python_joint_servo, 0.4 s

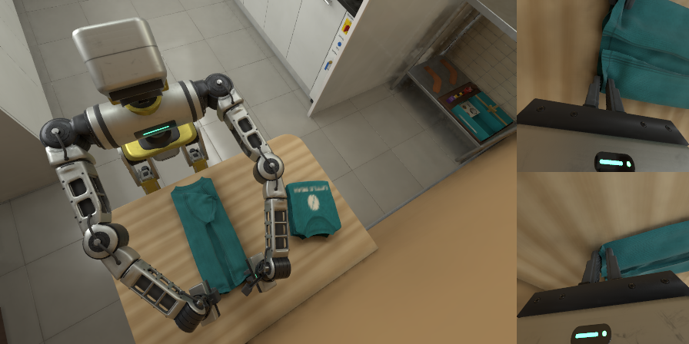R joints 77 3 -84 31 -83 78 -63, 585 -38 816, -7 31 -95, -100 2 8, 12. L joints 79 11 -91 36 -74 77 -69, 588 92 817, -8 -31 -95, -100 2 8, 12. Torso joints 367. Base. Camera 574 3 1768, -31 29 -91, 46 88 12
right.servo_j([1.351, 0.057, -1.467, 0.548, -1.446, 1.357, -1.096])
right.gripper.move(0.012)
left.servo_j([1.387, 0.192, -1.592, 0.623, -1.299, 1.345, -1.209])
left.gripper.move(0.012)
torso.move(0.367)
base.move(0.000, 0.000, 0.000)

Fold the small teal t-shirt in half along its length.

right.servo_j([1.342, 0.071, -1.471, 0.580, -1.448, 1.355, -1.079])
right.gripper.move(0.005)
left.servo_j([1.381, 0.216, -1.596, 0.673, -1.304, 1.333, -1.184])
left.gripper.move(0.004)
